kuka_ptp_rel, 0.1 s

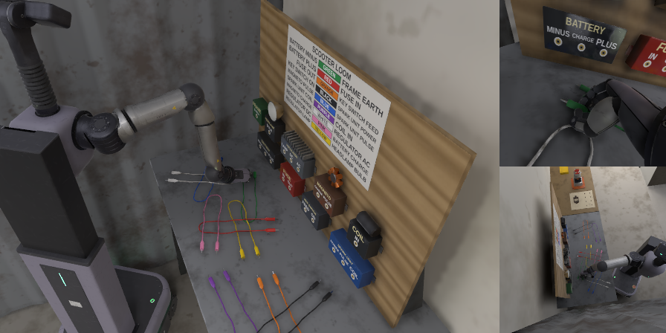R joints 110 44 -28 104 -21 55 64, 368 -504 1, 58 12 -81, 28 -96 6, 2, tips 15 26 90, 16 46 91, 5 37 58, -8 34 52. Torso joints 799. Base. Camera -786 -793 1062, 74 17 -65, 22 -98 0

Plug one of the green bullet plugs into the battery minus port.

PTP_REL {A1 3.64, A2 -2.31, A3 -1.33, A4 3.96, A5 4.33, A6 0.22, A7 0.58}
GRIP(0.2)
SET_thumb({thumb_x 0.0, thumb_y -1.2, thumb_z 1.2})
SET_index({index_x -0.4, index_y 1.0, index_z 0.7})
